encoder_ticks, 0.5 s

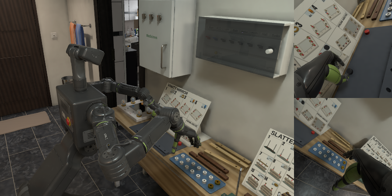R joints 92 112 -75 128 -91 69 -161, 322 -443 207, -1 0 -100, 100 -1 -1, 96, tips 15 -12 123, 21 106 124, 4 106 125, -13 107 122, -28 104 102. L joints 76 30 -85 95 59 -58 34, 534 31 60, -1 1 -100, -81 59 1, 19, tips 15 -24 125, 15 -70 125, 7 -44 74, -10 -40 66, -21 -39 60. Torso joints 354. Base. Camera -329 -1118 831, 51 77 -38, 83 -56 0
3091,3318,1192,3503,1008,2828,212,96,15,-12,123,21,106,124,4,106,125,-13,107,122,-28,104,102,2915,2391,1081,3129,2718,1394,2435,19,15,-24,125,15,-70,125,7,-44,74,-10,-40,66,-21,-39,60,354,0,0,2048

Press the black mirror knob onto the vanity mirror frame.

3091,3318,1192,3502,1009,2827,211,96,15,-12,123,21,106,124,4,106,125,-13,107,122,-28,104,102,2901,2390,1077,3125,2699,1407,2440,19,15,-23,125,15,-70,125,7,-44,74,-10,-40,65,-21,-39,59,354,0,0,2048
